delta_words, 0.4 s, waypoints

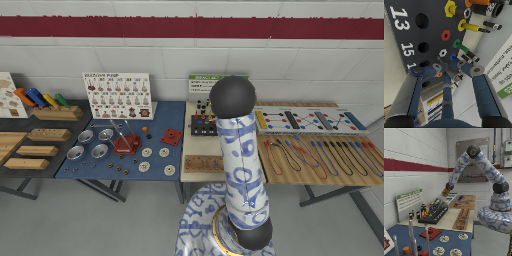R 191 638 588, 18 78 60, 34 -62 71, 13, tips 0 -13 145, 13 6 146, -15 6 146. Base. Camera 727, 0 78 63, 100 0 0

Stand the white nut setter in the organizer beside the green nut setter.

R left 2 down 10 away 20 tipaway 7 cw 2 tipright 8 close 13t500500499i494499499m506499497 B500500500
